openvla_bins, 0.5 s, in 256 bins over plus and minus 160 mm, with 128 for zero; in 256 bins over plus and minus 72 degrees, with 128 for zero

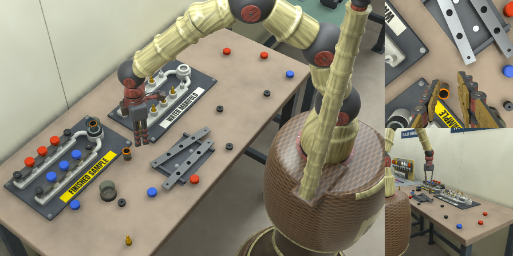R -170 26 1698, 1 65 76, 31 72 -62, 30. Base. Camera 2297, 0 -66 -76

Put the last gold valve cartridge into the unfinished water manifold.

122 205 69 129 125 126 58 128 128 128
